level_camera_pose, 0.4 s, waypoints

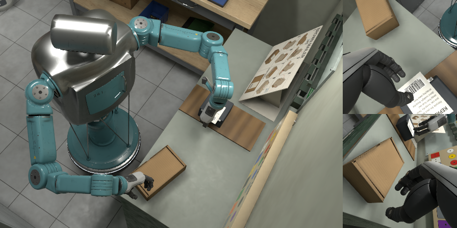R -19 1237 321, 27 93 -26, 75 -3 66, 40, tips 15 20 124, 21 74 125, 4 75 125. L 258 1228 655, 27 87 42, 46 -50 73, 34, tips 15 -22 125, 21 -72 126, 4 -72 126. Base. Camera 2209, 7 88 47, 100 -8 0
R495809330527593474575497566040t500500500i500500500m500500500 L565807414527587542546450573034t500500500i500500500m500500500 B500500500

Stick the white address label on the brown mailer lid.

R495809330527593474575496566039 L565811414527586542546450573034m499500500
